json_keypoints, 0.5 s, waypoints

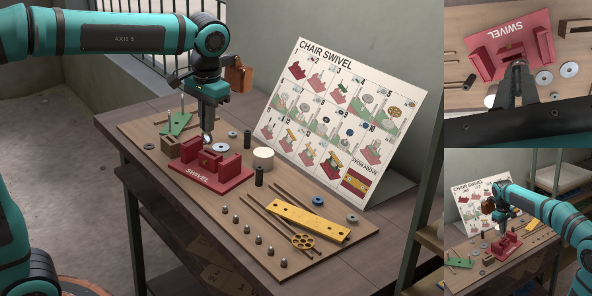R 518 -130 141, 0 1 -100, -2 100 1, 10. Camera -212 -989 757, 57 63 -52, 74 -67 0
{"arm": {"points": [517.7, -131.4, 260.8, 517.8, -145.1, 140.7, 517.3, -115.1, 141.0]}}

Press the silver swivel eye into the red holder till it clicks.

{"arm": {"points": [516.2, -143.1, 247.6, 516.9, -153.0, 127.6, 516.3, -132.9, 127.6]}}
